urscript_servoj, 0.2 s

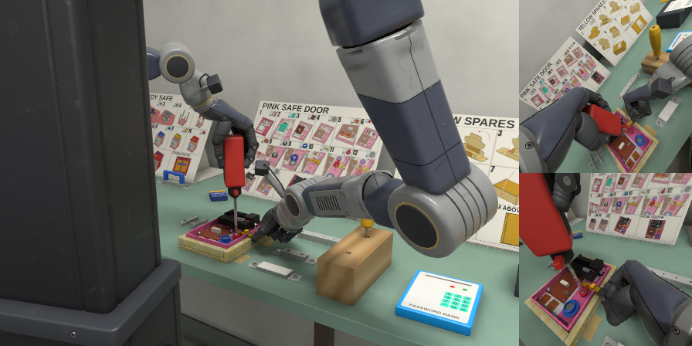R joints 62 22 -106 77 10 -18 71, 476 -3 28, 9 66 -74, 99 -14 0, 0, tips 21 44 81, 17 48 124, 6 44 75, -10 40 66, -22 39 60. L joints 41 62 -94 101 50 -56 22, 470 37 195, -2 -2 -100, -74 67 0, 33, tips 0 -21 122, 23 -66 125, 7 -73 125, -13 -75 122, -28 -85 110. Torso joints 705. Base. Camera -414 -250 428, 93 25 -27, 26 -97 -1
servoj([1.0770, 0.3840, -1.8574, 1.3394, 0.1660, -0.3197, 1.2434]) # right
rq_move(255) # right
set_thumb([0.021, 0.044, 0.081]) # right
set_index([0.017, 0.048, 0.124]) # right
set_middle([0.006, 0.044, 0.075]) # right
set_ring([-0.010, 0.040, 0.066]) # right
set_little([-0.022, 0.039, 0.060]) # right
servoj([0.7159, 1.0802, -1.6478, 1.7660, 0.8673, -0.9797, 0.3922]) # left
rq_move(167) # left
set_thumb([0.000, -0.021, 0.122]) # left
set_index([0.023, -0.066, 0.125]) # left
set_middle([0.007, -0.073, 0.125]) # left
set_ring([-0.013, -0.075, 0.122]) # left
set_little([-0.028, -0.085, 0.110]) # left
set_torso([0.705])
set_base([0.000, 0.000, 0.0000])

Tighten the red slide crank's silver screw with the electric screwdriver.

set_index([0.017, 0.048, 0.125]) # right
set_middle([0.006, 0.044, 0.074]) # right
set_little([-0.023, 0.039, 0.061]) # right
servoj([0.7099, 1.0658, -1.6428, 1.7800, 0.8037, -1.0204, 0.4794]) # left
rq_move(206) # left
set_thumb([0.028, -0.066, 0.103]) # left
set_index([0.021, -0.050, 0.119]) # left
set_middle([0.005, -0.058, 0.120]) # left
set_ring([-0.012, -0.064, 0.119]) # left
set_little([-0.028, -0.084, 0.110]) # left
